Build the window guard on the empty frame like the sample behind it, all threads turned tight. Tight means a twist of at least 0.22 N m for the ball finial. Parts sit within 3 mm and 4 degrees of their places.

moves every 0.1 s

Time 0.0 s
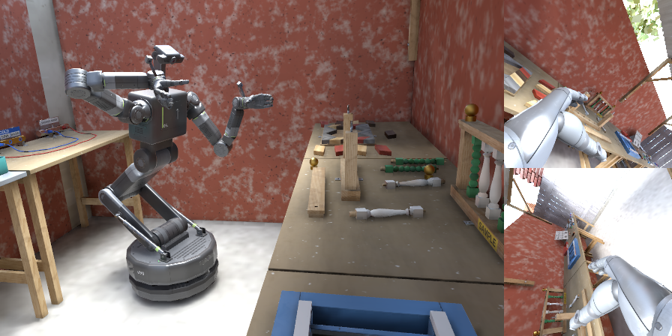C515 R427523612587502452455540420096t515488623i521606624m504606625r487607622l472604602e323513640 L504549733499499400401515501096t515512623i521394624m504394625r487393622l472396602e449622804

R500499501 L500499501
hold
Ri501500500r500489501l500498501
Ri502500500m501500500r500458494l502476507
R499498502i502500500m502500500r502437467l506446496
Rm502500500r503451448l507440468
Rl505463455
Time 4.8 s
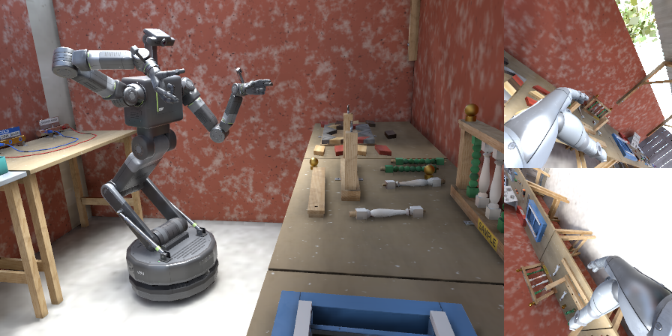C515 R427519621596510472478586454096t515488623i523606624m506606625r490540566l478539560e312492647 L504531733499499400401515501096t515512623i523394624m506394625r490460567l478461560e445601807

R504499524527492487500e485514499
R506494525528492485500e486516498
R507486525529492482500e487517498
R506478524531492479500e487518498
R505471522532493477500e487519497
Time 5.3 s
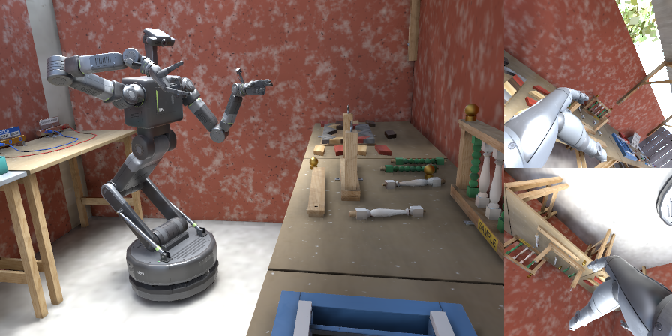C515 R430514632598491485509600496096t515488623i523606624m506606625r490540566l478539560e305500646 L504531733499499400401515501096t515512623i523394624m506394625r490460567l478461560e446602807

R503465518532494475500e489520496
R501460511533496474500e491522495
R498456504534498473500e493523495
R495454495535500473500e495523495
R492454487535502473500e497524494
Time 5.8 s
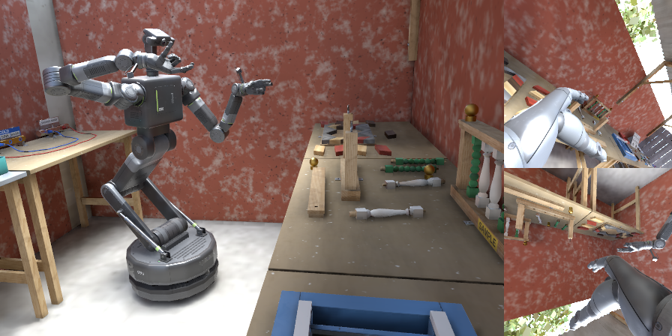C515 R429490635583453471555565552096t515488623i523606624m506606625r490540566l478539560e300510645 L504531733499499400401515501096t515512623i523394624m506394625r490460567l478461560e445601807

R489458479536503474500e499523494
R487464472537505476500
R487473466538506478500
R488482463538507481500e506522492
R489493461538507484500e508522492
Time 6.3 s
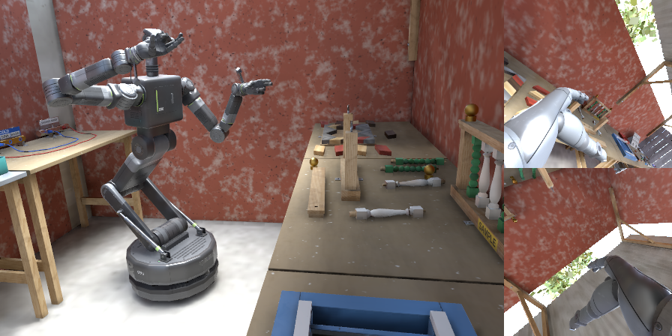C515 R420476617557455432575497566096t515488623i523606624m506606625r490540566l478539560e301521641 L504531733499499400401515501096t515512623i523394624m506394625r490460567l478461560e445601807

R492504462538507488500e508518493
R495513465539507491500e509516493
R499522470538506496500e511513493
R503530478536505500500e512513493
R506535486535503502500e513511493
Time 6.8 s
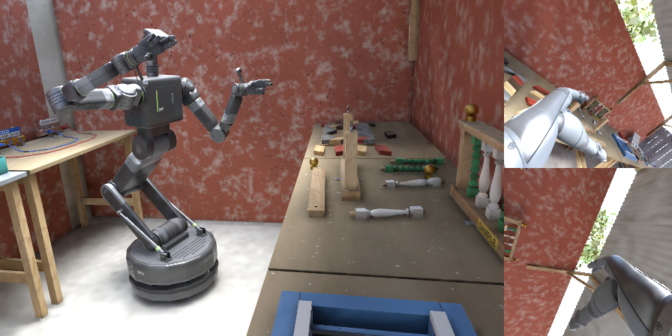C515 R418486601546496411578454542096t515488623i523606624m506606625r490540566l478539560e305528638 L504531733499499400401515501096t515512623i523394624m506394625r490460567l478461560e445601807

R508538494534501505500e513510493
R509539502532499508500e513510494
R511540511530497510500e514507494 Le500499500
R511539518527496511500e514505494
R509535523525495512500e514505494
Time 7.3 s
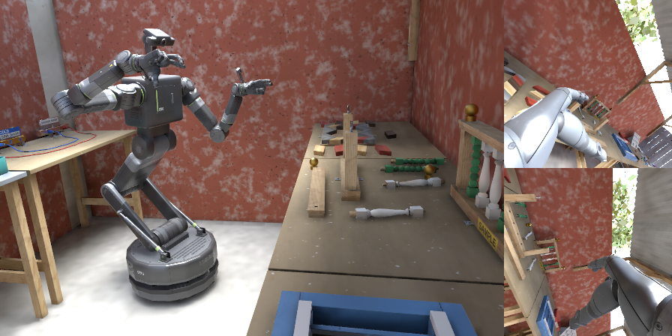C515 R423510604544552427584448514096t515488623i523606624m506606625r490540566l478539560e312533634 L504531733499499400401515501096t515512623i523394624m506394625r490460567l478461560e445601807

R507533527523493514500e514503494 L500499501
R506529530521492514500e513502495
R504524532518492513500e512499495
R501522533516492513500
R499517532513491512500
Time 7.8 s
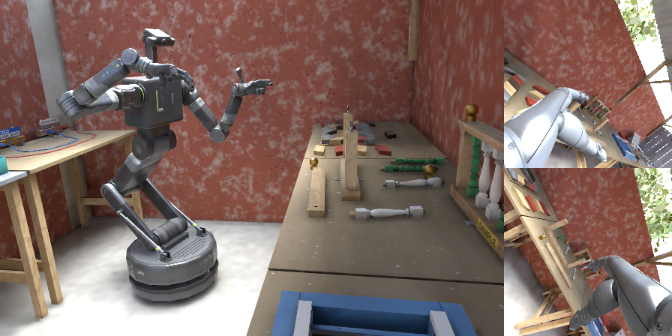C515 R425526620537582456593464511096t515488623i523606624m506606625r490540566l478539560e318533632 L504531733499499400401515501096t515512623i523394624m506394625r490460567l478461560e445602807

R498514530512491511500
R497511526510492510500
R497509523508493509500e506497498
R496506520506494507500
R496504517505495506500
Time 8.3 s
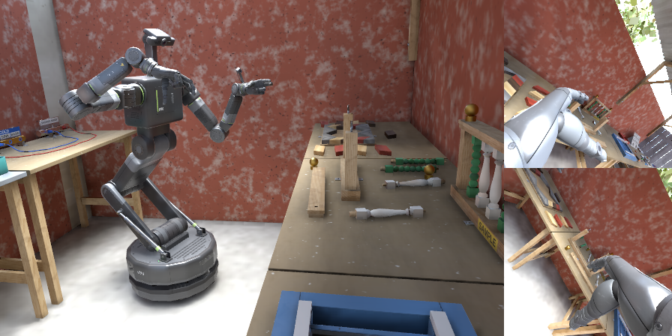C515 R424531632528592473595476518096t515488623i523606624m506606625r490540566l478539560e322533631 L504531733499499400401515501096t515512623i523394624m506394625r490460567l478461560e445601807

R497503513504496505500
R499501509503497503500
R499500505
hold
hold
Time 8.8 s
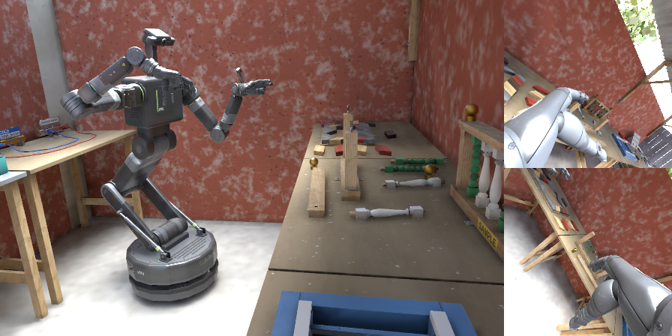C515 R423533635526594478595479521096t515488623i523606624m506606625r490540566l478539560e323533630 L504531733499499400401515501096t515512623i523394624m506394625r490460567l478461560e445601807

hold
hold
hold
R500498502
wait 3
L504504507504502497500t500495501i500508501m500505500
L509510514509504494500t500490501i500514501m500511500
L515517523516506490500t500489501i500514500m500512500
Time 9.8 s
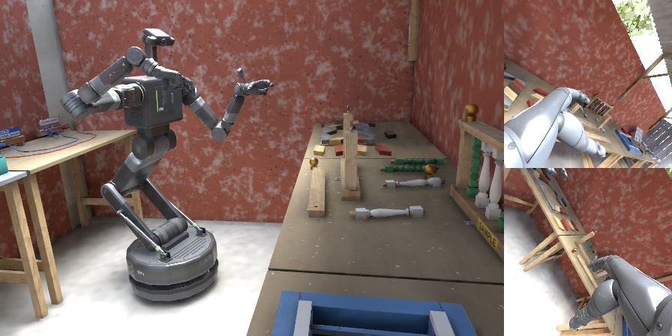C515 R423532635526594478595478521096t515488623i523606624m506606625r490540566l478539560e323533630 L506533735496505400402519505091t515507624i523403626m506399625r490460567l478461560e447600813

L517521528520508488500t500487500i501511500m500512500
L519523531523510486500t500488500i501512500m500512500
L520523532524511485500t500488500i500513500m500512500
L521523534525511483500t500487500i500506500m500512500e512473533
R500499500 L521524534525512483500i500505500m500505500
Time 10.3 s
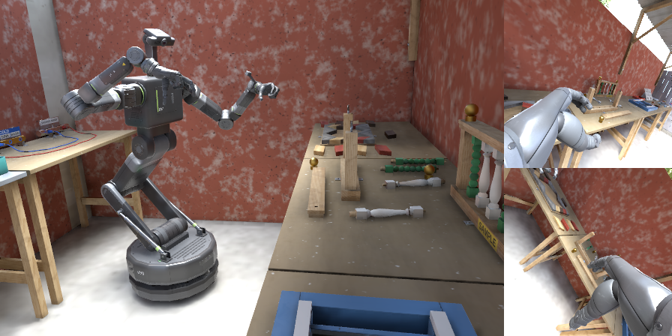C515 R423532636526594478595479521096t515488623i523606624m506606625r490540566l478539560e323533630 L517548752487548413414538534049t515485624i524422625m506421625r490460567l478461560e454587836

L520525534524513483500t500497500m500505500
L520526535524513483500t500498500
L519526536523513483500t500493499i499504499m500505499r500499499l501500499
L519526537524513483500t500499500i500501500m500501500
L518526536522513483500i500499500
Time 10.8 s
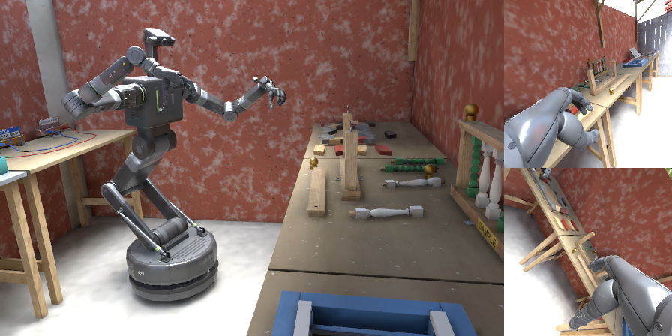C515 R423532636526594478595479521096t515488623i523606624m506606625r490540566l478539560e323533630 L528562770490581443439540568040t515480624i524426625m506425625r490460566l479461559e460575843

L516525533520513485500t500502500
L512520526516511488500
L508513519512507491500
L503507510506504495500
hold
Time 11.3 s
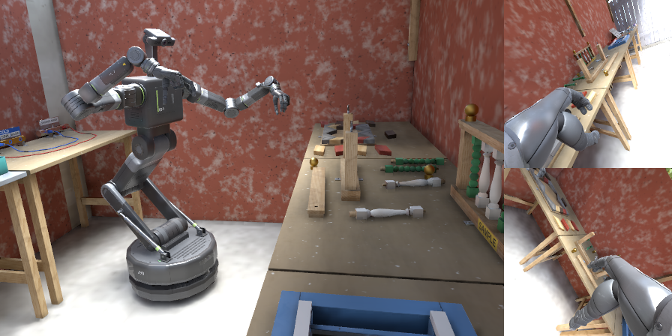C515 R423532636526594478595479521096t515488623i523606624m506606625r490540566l478539560e323533630 L534571781498592461456534583042t515481624i524424625m506424625r490459566l479461559e462570845

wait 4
L499498500
hold
hold
L500499500
hold
hold
B501500500
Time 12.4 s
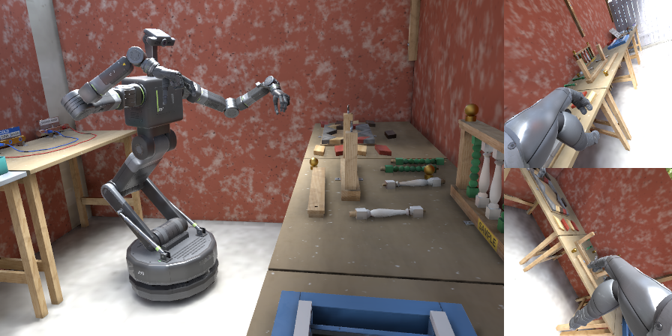C515 R423532636526594478595479521096t515488623i523606624m506606625r490540566l478539560e324533630 L534571781498592461456534583042t515481624i524424625m506424625r490459566l479461559e462570844

B505499499
B512497498
B519495496
B525494495
B531493494
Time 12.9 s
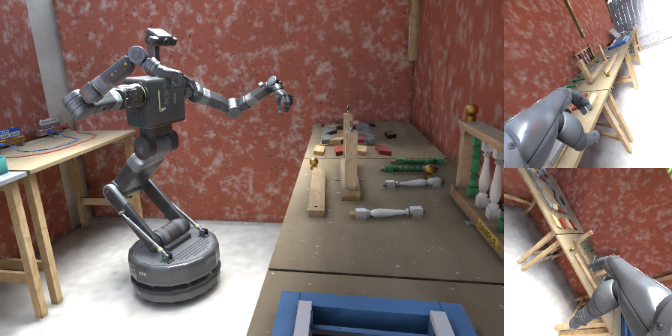C515 R427532631526594477596478520096t515488623i523606624m506606625r490540566l478539560e327533626 L538570775498592461457535583042t515481624i524424625m506424625r490459566l479461559e468570839

B537492494
B542490492
B547489491
B552488490
B556487490
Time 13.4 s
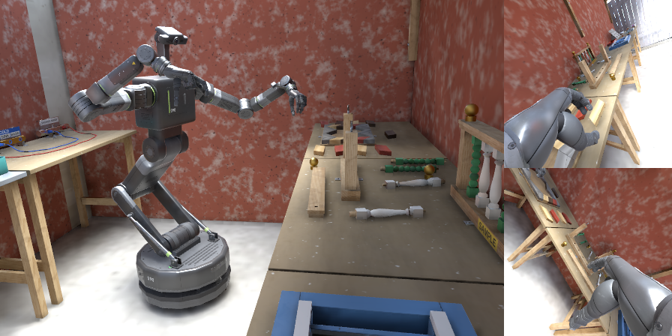C515 R440532614525594477596478517096t515488623i523606624m506606625r490540566l478539560e340533612 L555570754497592461459535584042t515481624i524424625m506424625r490459566l479461559e487570821

B561485489
B565484488
B567484487
B568484487
B572483487
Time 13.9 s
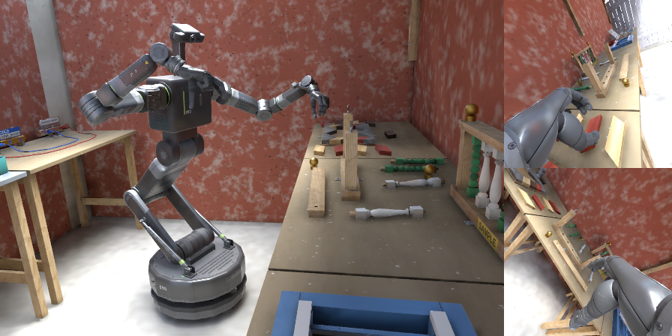C515 R456532590524594476597479513096t515488623i523606624m506606625r490540566l478539560e358533590 L577571726495592461462534586042t515481624i524424625m506424625r490459566l479461559e514570792

B572483487
B574483486
B572483486
B572483487
B571482487
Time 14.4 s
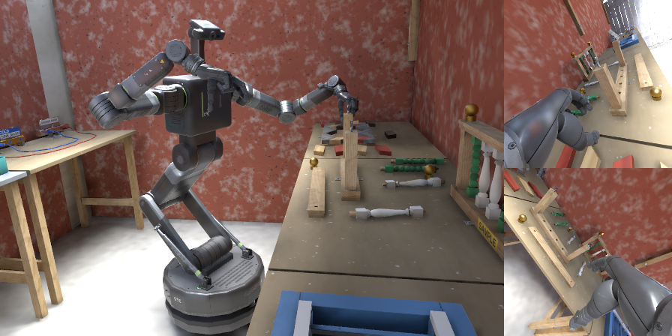C515 R476532559523594475597479509096t515488623i523606624m506606625r490540566l478539560e378533564 L603571690493592461467534588042t515481624i524424625m506424625r490459566l479461559e543570758

B569483487
B568484487
B564485488
B560486489
B557486489
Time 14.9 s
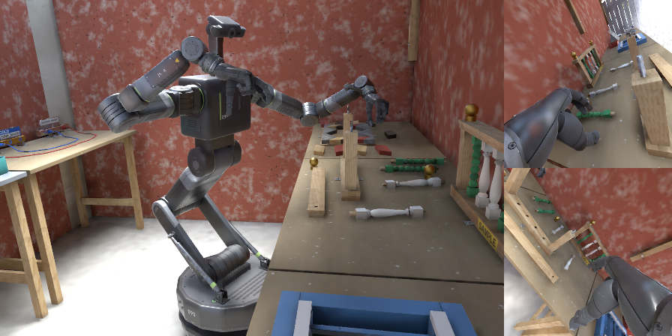C515 R492532530522594474598479504096t515488623i523606624m506606625r490540566l478539560e394533539 L625571654491592462470534589042t515481624i524424625m506424625r490459566l479461559e568570727

B553488490
B549488491
B543490492
B537491493
B532493494
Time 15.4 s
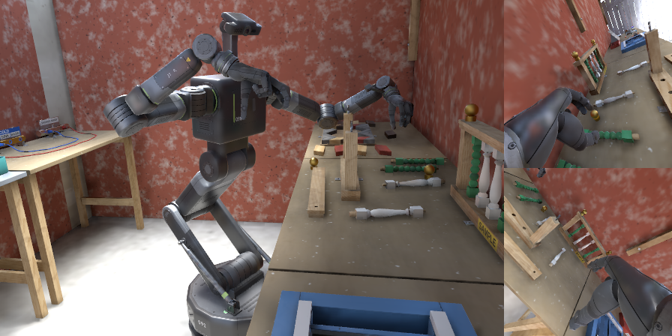C515 R504532506521594473598479501096t515488623i523606624m506606625r490540566l478539560e405533522 L641571626490592462474534590042t515481624i524424625m506424625r490459566l479461559e584570704

B526494495
B519496497
B513497498
hold
hold
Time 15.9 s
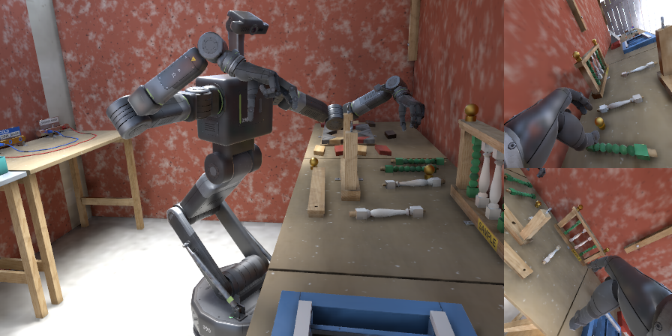C515 R508532499520594473598479500096t515488623i523606624m506606625r490540566l478539560e409533515 L647571617489592462475534590042t515481624i524424625m506424625r490459566l479461559e591570695

hold
hold
hold
hold
hold
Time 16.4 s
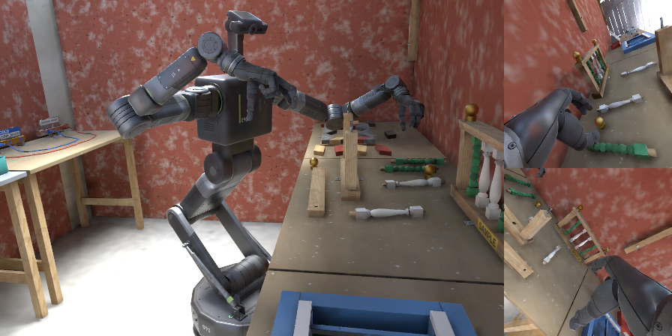C515 R508532499520594473598479500096t515488623i523606624m506606625r490540566l478539560e409533515 L646571617490592462475534590042t515481624i524424625m506424625r490459566l479461559e591570695

hold
hold
L502505506503503496500
L506512513506506492500
L509519519509509487500
L511523523512512483500
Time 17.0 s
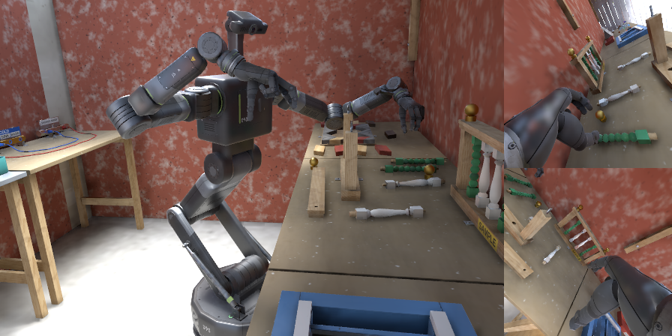C515 R508532499521594473598479500096t515488623i523606624m506606625r490540566l478539560e409533515 L648574621495594467482532593042t515481624i524424625m506424625r490459566l479461559e591569696

L512528526515514480500
L513528528515515479500
L512527527514514481500
L511524524513513483500
L508518517510509487500
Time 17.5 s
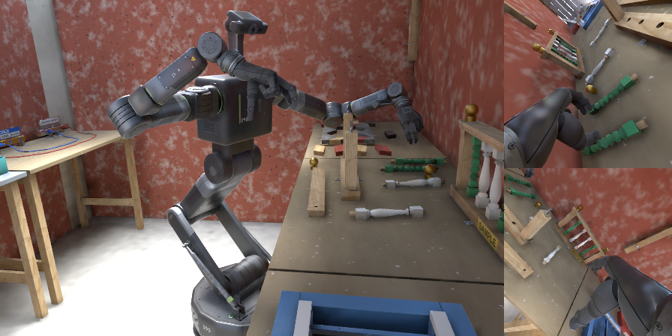C515 R508532499521594473598479500096t515488623i523606624m506606625r490540566l478539560e409533515 L657589635525596489515508599042t515481624i524424625m506424625r490459566l479461559e590568701

L505511511506506491500
L502505506503504495500
L501502504502502498500
hold
hold
